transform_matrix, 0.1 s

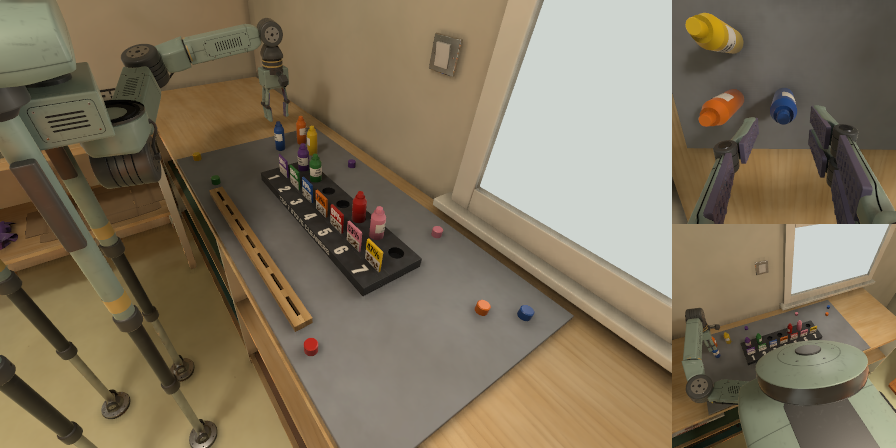R 703 284 149, 0 0 -100, -100 0 0, 52. Base. Camera 242 -784 606, 43 64 -64, 84 -54 2
matrix: -0.002 -1.000 0.003 0.703 -1.000 0.002 0.000 0.284 0.000 -0.003 -1.000 0.149; gripper: 0.052
base: 0.000 0.000 0.000

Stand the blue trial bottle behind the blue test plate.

matrix: -0.002 -1.000 0.003 0.703 -1.000 0.002 0.000 0.283 0.000 -0.003 -1.000 0.131
